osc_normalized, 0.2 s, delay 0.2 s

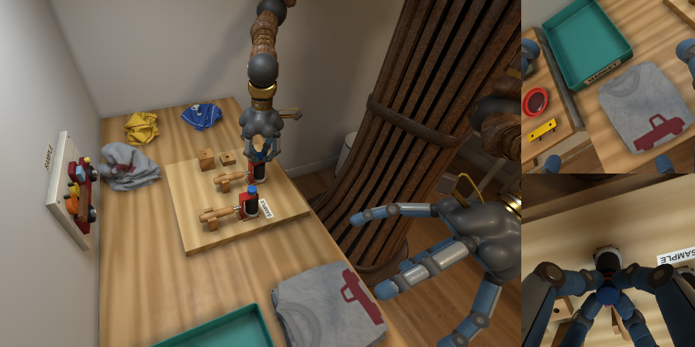R 501 -185 139, 0 1 -100, 97 26 0, 22, tips 0 -21 177, 20 -1 177, 0 21 177, -21 0 177. L 603 324 276, 62 -29 -73, -16 -96 24, 195, tips 0 110 179, 110 0 179, 0 -110 179, -110 0 179. Base. Camera 923 337 699, -46 -56 -69, -79 61 3

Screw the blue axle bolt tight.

[0.000, 0.000, 0.000, -0.004, 0.009, -0.636, 0.93, 0.000, 0.000, 0.000, 0.000, 0.000, 0.000, 0.000, 0.000, 0.000, 0.002, -0.007, -0.003, 0.000, 0.000, 0.000, 0.000, 0.000, 0.000, -1.00, 0.000, 0.000, 0.000, 0.000, 0.000, 0.000, 0.000, 0.000, 0.000, 0.000, 0.000, 0.000, 0.000, 0.000, 0.000]
